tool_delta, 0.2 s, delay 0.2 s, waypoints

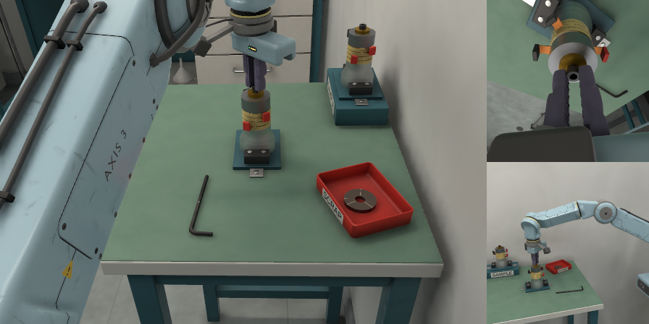R 2 362 718, 1 100 0, 68 -1 -73, 10. Camera 504, -2 60 80, 100 4 0

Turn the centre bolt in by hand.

R505501503500500584490
